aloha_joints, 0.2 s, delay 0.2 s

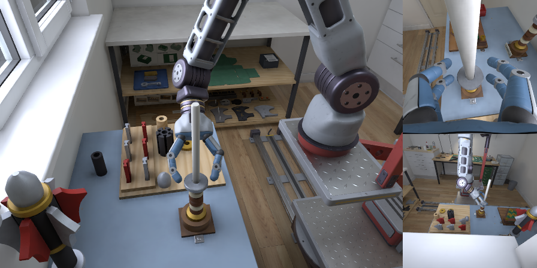R joints 5 26 130 72 56 -60, 726 159 184, 7 78 -62, 100 -10 -1, 65, tips 18 -41 147, 18 40 147, -18 41 146, -18 -41 146. Torso joints 364. Base. Camera 790 617 686, -13 -77 -63, -99 16 1
[0.092, 0.458, 2.267, 1.260, 0.972, -1.046, 0.52, 0.018, -0.041, 0.147, 0.018, 0.040, 0.147, -0.018, 0.041, 0.146, -0.018, -0.041, 0.146, 0.364, 0.000, 0.000, 0.000]

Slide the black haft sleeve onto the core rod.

[0.195, 0.412, 2.220, 1.124, 1.050, -0.964, 0.53, 0.018, -0.042, 0.147, 0.018, 0.042, 0.147, -0.018, 0.042, 0.146, -0.018, -0.041, 0.147, 0.364, 0.000, 0.000, 0.000]
